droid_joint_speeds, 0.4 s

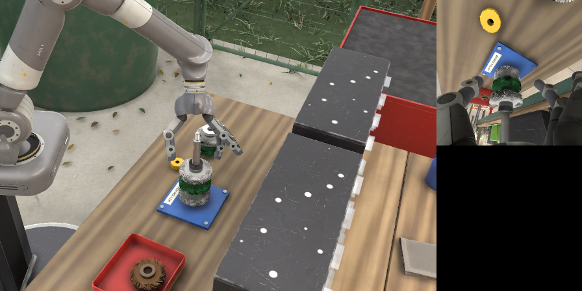R joints -14 21 7 110 -53 71 13, 546 48 124, 6 -44 -89, 99 13 1, 108, tips 0 -67 176, 30 122 158, 0 64 178, -30 120 161. Torso joints 624. Camera 562 -985 1012, 4 77 -64, 100 1 7

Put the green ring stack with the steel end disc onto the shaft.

[0.02, 0.01, 0.20, -0.17, 0.29, -0.07, -0.38, 0.29, 0.000, 0.000, 0.000, 0.000, 0.003, 0.000, 0.000, 0.000, 0.000, 0.000, 0.010, -0.008, 0.000]
